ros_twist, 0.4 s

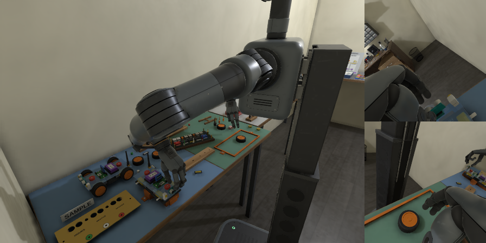R 234 -317 99, -27 -4 -96, -18 98 0, 80, tips 17 -3 124, 28 93 125, 6 93 125, -13 40 67. L 300 318 102, -4 1 -100, 96 -26 -4, 24, tips 17 -26 124, 25 -67 124, 6 -67 124, -13 -40 66. Base. Camera -37 802 632, 46 -78 -42, -87 -49 -4

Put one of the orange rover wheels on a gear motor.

right_twist: {linear: {x: -0.054, y: 0.083, z: -0.056}, angular: {x: -0.13, y: 0.41, z: 0.47}}
right_gripper: {position: 0.074}
right_thumb: {thumb_x: 0.001, thumb_y: 0.000, thumb_z: -0.003}
right_index: {index_x: -0.001, index_y: -0.001, index_z: 0.000}
right_middle: {middle_x: 0.000, middle_y: 0.001, middle_z: -0.003}
right_ring: {ring_x: 0.000, ring_y: 0.000, ring_z: 0.002}
left_twist: {linear: {x: 0.000, y: 0.000, z: 0.000}, angular: {x: 0.00, y: 0.00, z: 0.00}}
left_gripper: {position: 0.024}
left_thumb: {thumb_x: 0.000, thumb_y: 0.000, thumb_z: 0.000}
left_index: {index_x: 0.000, index_y: 0.000, index_z: 0.000}
left_middle: {middle_x: 0.000, middle_y: 0.000, middle_z: 0.000}
left_ring: {ring_x: 0.000, ring_y: 0.000, ring_z: 0.000}
cmd_vel: {linear: {x: 0.000, y: 0.000}, angular: {z: 0.000}}
